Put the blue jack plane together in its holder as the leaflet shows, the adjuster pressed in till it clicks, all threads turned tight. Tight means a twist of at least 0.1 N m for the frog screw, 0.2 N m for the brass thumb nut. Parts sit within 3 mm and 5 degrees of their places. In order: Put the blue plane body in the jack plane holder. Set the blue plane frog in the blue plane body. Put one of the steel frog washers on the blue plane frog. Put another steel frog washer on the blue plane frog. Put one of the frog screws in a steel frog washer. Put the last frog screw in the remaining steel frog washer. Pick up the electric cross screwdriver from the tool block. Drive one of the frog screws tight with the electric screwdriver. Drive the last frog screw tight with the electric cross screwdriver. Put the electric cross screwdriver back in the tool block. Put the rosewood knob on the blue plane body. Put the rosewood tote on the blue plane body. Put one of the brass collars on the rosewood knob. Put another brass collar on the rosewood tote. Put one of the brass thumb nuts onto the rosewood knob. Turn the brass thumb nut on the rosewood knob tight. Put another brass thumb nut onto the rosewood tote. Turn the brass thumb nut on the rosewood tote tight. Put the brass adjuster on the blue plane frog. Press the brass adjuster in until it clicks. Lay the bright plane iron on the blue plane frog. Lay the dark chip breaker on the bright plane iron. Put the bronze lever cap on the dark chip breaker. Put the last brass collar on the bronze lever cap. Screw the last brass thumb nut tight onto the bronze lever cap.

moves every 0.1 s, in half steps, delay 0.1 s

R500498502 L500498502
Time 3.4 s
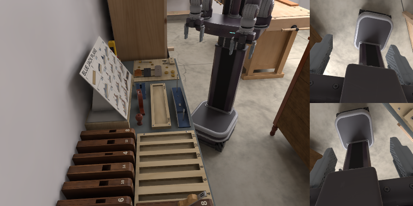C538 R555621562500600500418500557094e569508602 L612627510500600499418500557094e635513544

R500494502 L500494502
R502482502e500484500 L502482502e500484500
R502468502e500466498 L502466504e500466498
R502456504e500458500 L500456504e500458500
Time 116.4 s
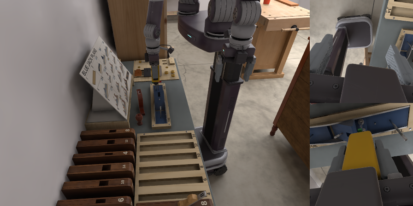C538 R493637482502600499495501600046e509518512 L566601409500600500400500503094e566485445

hold
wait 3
R500498502
R500502502
R500504502
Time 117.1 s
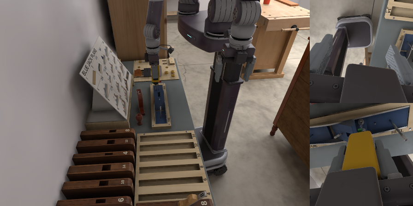C538 R493637481502600500495500600046e509519512 L566601409500600500400500503094e566485445

R500506502
hold
hold
R500504504
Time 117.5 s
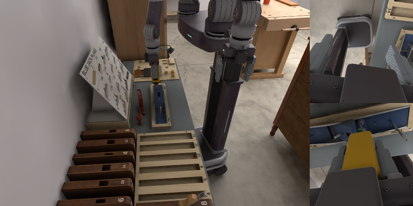C538 R493637481502600500495500600046e509519511 L566601409500600500400500503094e566485445

hold
hold
hold
R502504502
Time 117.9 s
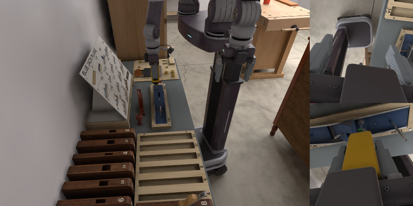C538 R493637481502600500495500600046e509519511 L566601409500600500400500503094e566485445

hold
hold
hold
hold
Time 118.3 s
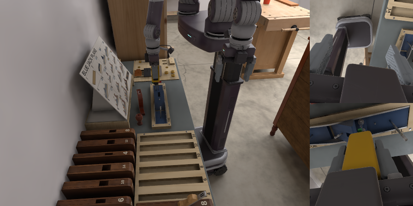C538 R493637481502600500495500600046e509519511 L566601409500600500400500503094e566485445

R500504502
hold
hold
hold
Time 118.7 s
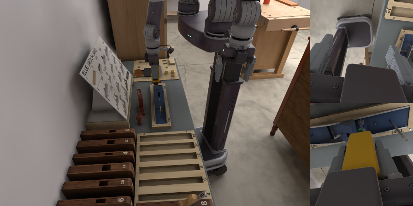C538 R493637481502600500495500600046e509519511 L566601409500600500400500503094e566485445

hold
R500496502500500500500
hold
hold
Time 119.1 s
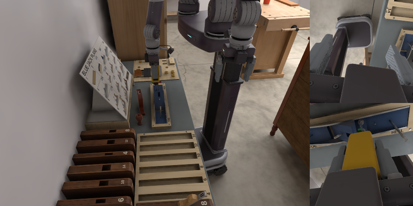C538 R493637481502600500495500600046e509519511 L566601409500600500400500503094e566485445

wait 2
R500500502
R500502502
R500504502
hold
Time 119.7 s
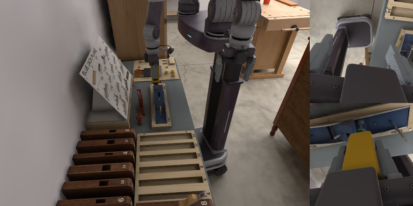C538 R493637481502600500495500600046e509519511 L566601409500600500400500503094e566485445

hold
hold
hold
hold
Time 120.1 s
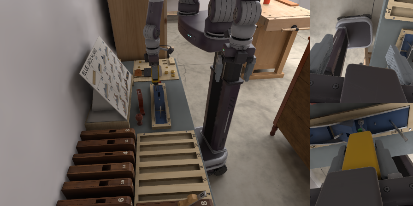C538 R493637481502600500495500600046e509519511 L566601409500600500400500503094e566485445

R502504504
hold
R500504502
hold
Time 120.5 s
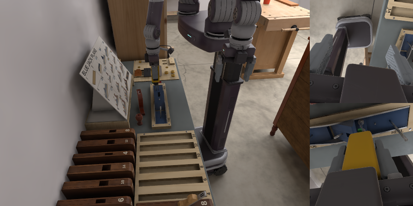C538 R493638481501600500495500600046e509519511 L566601409500600500400500503094e566485445

R500504504
hold
hold
hold
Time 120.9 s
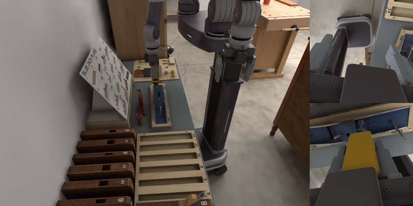C538 R493638481502600500495500600046e509519511 L566601409500600500400500503094e566485445

R502506504
hold
R500504504
hold
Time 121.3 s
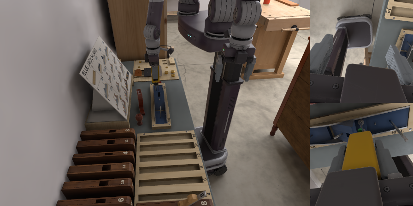C538 R493638481501600500495500600046e509519511 L566601409500600500400500503094e566485445

hold
R502504502
hold
R502506504
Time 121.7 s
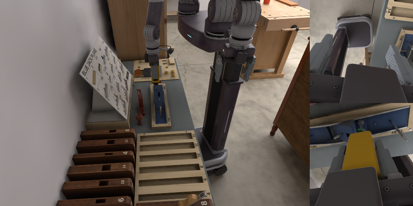C538 R493638481501600500495500600046e509519511 L566601409500600500400500503094e566485445

hold
R500504504
hold
hold
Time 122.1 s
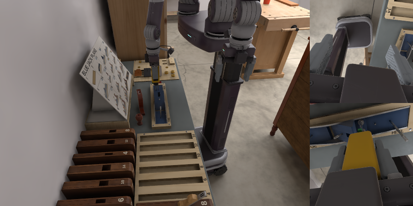C538 R493638481501600500495500600046e509519511 L566601409500600500400500503094e566485445

hold
hold
R502506504
hold
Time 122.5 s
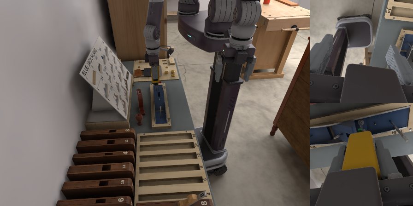C538 R493638481501600500495500600046e509519511 L566601409500600500400500503094e566485445

hold
R500504502
hold
hold
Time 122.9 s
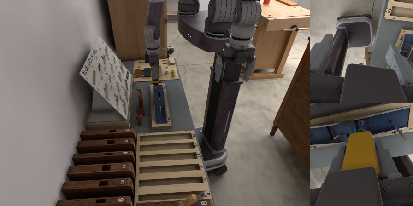C538 R493638481501600500495500600046e509520511 L566601409500600500400500503094e566485445

hold
hold
R502506504
hold
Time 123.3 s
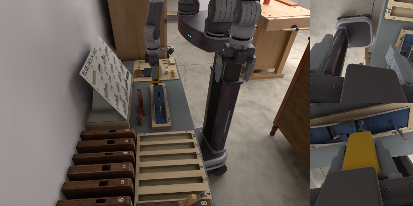C538 R493638481502600500495500600046e509520511 L566601409500600500400500503094e566485445

R502504504
R500504504
hold
hold
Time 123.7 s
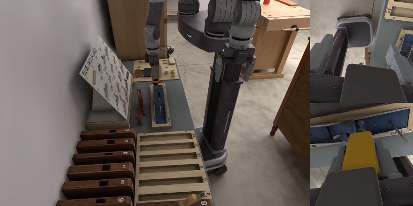C538 R493638481502600500493500600046e509520511 L566601409500600500400500503094e566485445

hold
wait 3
R500498502500500500500
hold
hold
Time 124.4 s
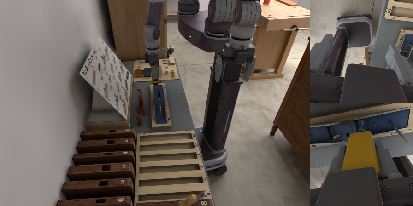C538 R493638481502600500493500600046e509520511 L566601409500600500400500503094e566485445

hold
hold
R500496502500500500500
hold
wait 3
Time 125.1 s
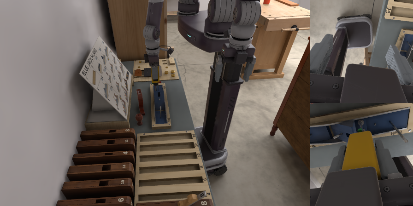C538 R493638481502600500493500600046e509520511 L566601409500600500400500503094e566485445

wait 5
R502482502
R502472504
R513474505500502500500
R523484504
